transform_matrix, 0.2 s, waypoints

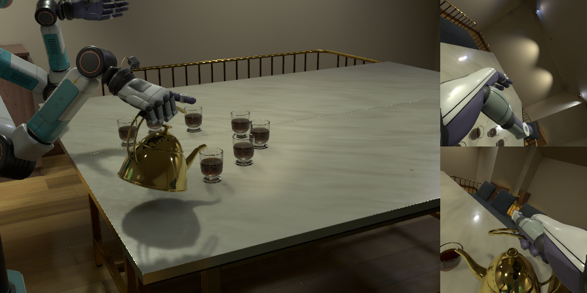R 466 -680 176, 40 -9 -91, 42 -87 27, 0, tips 54 100 78, 21 31 62, 5 27 57, -11 24 49, -26 27 51. L 524 4 419, 57 -81 17, -82 -55 12, 93, tips 15 10 122, 21 -103 119, 4 -105 123, -13 -106 119, -28 -101 98. Camera 84 -1775 521, 39 86 -32, 91 -42 -3
right matrix: 0.816 0.419 0.398 0.466 0.491 -0.866 -0.095 -0.680 0.305 0.273 -0.913 0.176; gripper: 0.000; thumb: 0.054 0.100 0.078; index: 0.021 0.031 0.062; middle: 0.005 0.027 0.057; ring: -0.011 0.024 0.049; little: -0.026 0.027 0.051
left matrix: 0.001 -0.825 0.566 0.524 0.209 -0.553 -0.806 0.004 0.978 0.119 0.172 0.419; gripper: 0.093; thumb: 0.015 0.010 0.122; index: 0.021 -0.103 0.119; middle: 0.004 -0.105 0.123; ring: -0.013 -0.106 0.119; little: -0.028 -0.101 0.098

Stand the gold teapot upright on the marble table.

right matrix: 0.818 0.421 0.392 0.466 0.491 -0.866 -0.094 -0.679 0.300 0.269 -0.915 0.179; index: 0.022 0.033 0.059; middle: 0.005 0.030 0.055; ring: -0.012 0.027 0.047; little: -0.027 0.028 0.049
left matrix: 0.001 -0.825 0.566 0.524 0.210 -0.553 -0.806 0.005 0.978 0.119 0.173 0.419
